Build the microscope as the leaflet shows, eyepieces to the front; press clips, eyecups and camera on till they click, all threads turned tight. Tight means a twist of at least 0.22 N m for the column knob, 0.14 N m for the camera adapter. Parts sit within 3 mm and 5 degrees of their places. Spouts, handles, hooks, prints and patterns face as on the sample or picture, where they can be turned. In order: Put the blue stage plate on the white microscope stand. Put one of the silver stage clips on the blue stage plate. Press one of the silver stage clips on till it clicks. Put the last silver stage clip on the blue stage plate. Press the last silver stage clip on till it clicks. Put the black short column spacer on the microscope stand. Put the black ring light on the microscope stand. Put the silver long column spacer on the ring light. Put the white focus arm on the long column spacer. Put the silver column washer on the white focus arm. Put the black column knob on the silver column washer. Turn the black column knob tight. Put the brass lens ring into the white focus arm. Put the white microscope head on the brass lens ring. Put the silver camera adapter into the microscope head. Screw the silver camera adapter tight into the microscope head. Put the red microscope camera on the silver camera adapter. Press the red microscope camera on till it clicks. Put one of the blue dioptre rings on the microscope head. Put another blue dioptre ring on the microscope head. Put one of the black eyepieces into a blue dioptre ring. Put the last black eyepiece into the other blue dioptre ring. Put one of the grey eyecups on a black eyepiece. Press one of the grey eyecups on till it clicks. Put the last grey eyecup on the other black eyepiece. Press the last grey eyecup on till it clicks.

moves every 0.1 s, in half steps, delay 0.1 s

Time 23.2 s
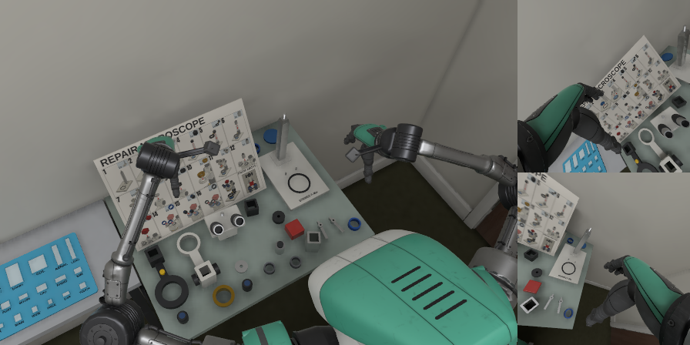C557 R561730409499600500471500596096t515488623i521606624m504606625r487607622l472604602e647715378 L451720393500600501529501404096t515512623i521394624m504394625r487393622l472396602e433724306

hold
B500498502
B500493508
B499486516
R504500500 L504498500 B498479524
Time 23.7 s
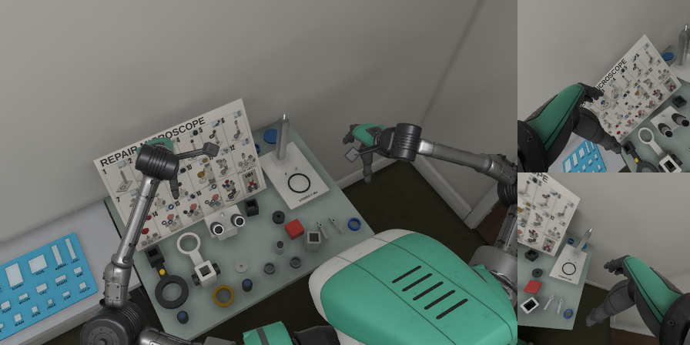C557 R560730410500600500470500595096t515488623i521606624m504606625r487607622l472604602e647715380 L451721392500600501530501405096t515512623i521394624m504394625r487393622l472396602e434724305

B498473531
B499466539
B499460546
B499455552
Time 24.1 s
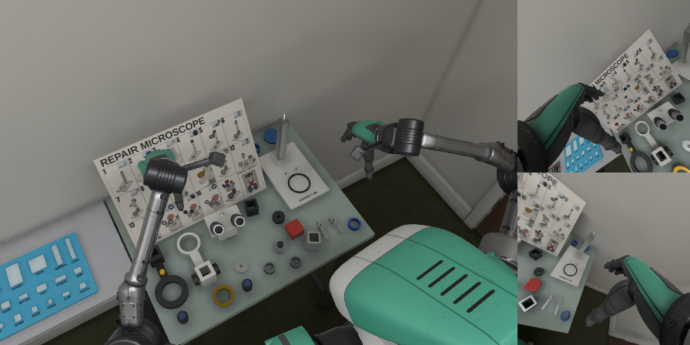C557 R560730412499600500460499592096t515488623i521606624m504606625r487607622l472604602e650715390 L453720383500600501540501408096t515512623i521394624m504394625r487393622l472396602e443724297

B499451557
B499446562
B498442566
B499439570
